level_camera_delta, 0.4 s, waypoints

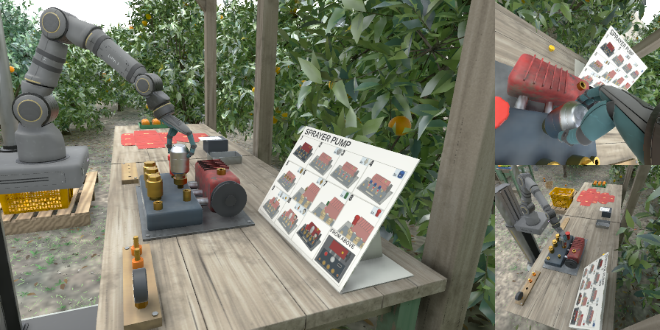R -202 236 981, -11 99 3, 97 12 -20, 50, tips 14 8 105, 20 70 105, 5 70 105. Base. Camera 412, 1 27 96, 100 -3 0

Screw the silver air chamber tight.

R500499499498611500485t503535491i499482497m500483496
